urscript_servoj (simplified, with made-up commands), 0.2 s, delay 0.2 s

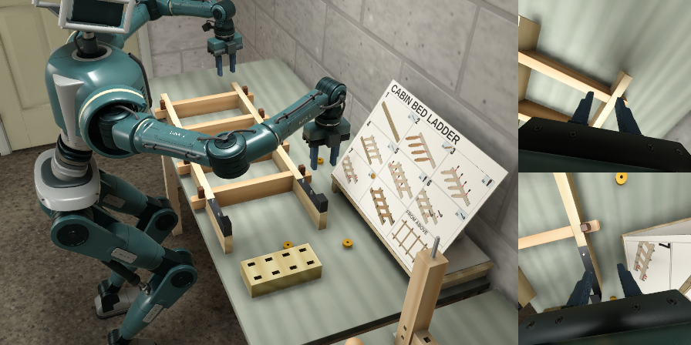R joints 94 52 -82 72 89 -102 -70, 537 -379 133, -1 0 -100, 100 0 -1, 45. L joints 101 49 -90 101 98 -96 -22, 460 221 133, 0 0 -100, 97 25 0, 39. Torso joints 269. Base. Camera -19 -1388 964, 28 75 -60, 94 -35 0
right: servoj([1.6410, 0.9080, -1.4275, 1.2576, 1.5544, -1.7798, -1.2158])
right: rq_move(151)
left: servoj([1.7555, 0.8479, -1.5700, 1.7715, 1.7173, -1.6794, -0.3909])
left: rq_move(164)
set_torso([0.269])
set_base([0.000, 0.000, 0.0000])

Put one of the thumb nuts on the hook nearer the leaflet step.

right: servoj([1.6293, 0.6738, -1.4090, 1.1347, 1.5267, -1.7708, -1.1083])
